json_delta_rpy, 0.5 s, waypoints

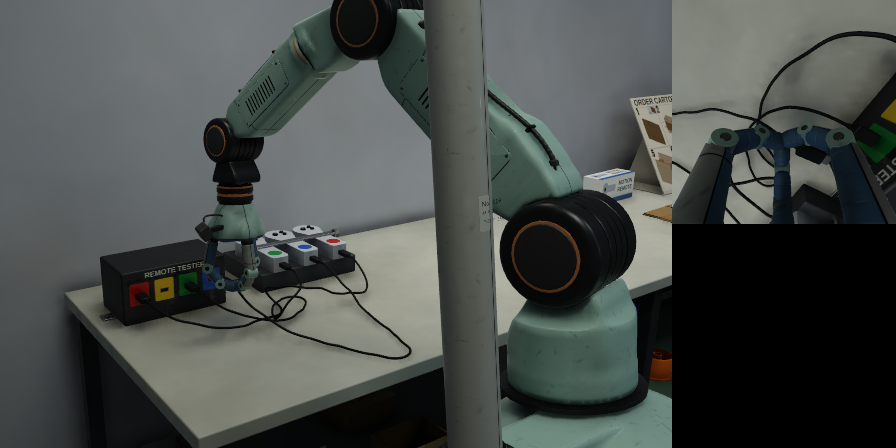R 506 145 62, -10 6 -99, 99 -1 -10, 0, tips 0 -6 132, 7 1 133, -7 1 133. Base. Camera -528 681 525, 78 -56 -29, -58 -82 1

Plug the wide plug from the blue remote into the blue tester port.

{"arm": {"position": {"x": 24.7, "y": -0.9, "z": -14.1}, "rotation": {"roll": 0.3, "pitch": -0.2, "yaw": -0.4}, "grip": 0.22, "thumb": {"thumb_x": 0.0, "thumb_y": 21.5, "thumb_z": -21.4}, "index": {"index_x": -30.5, "index_y": -15.5, "index_z": -37.9}, "middle": {"middle_x": 30.4, "middle_y": -14.3, "middle_z": -38.4}}, "base": {"forward": -0.1, "left": 0.0, "turn_left": 0.0}}
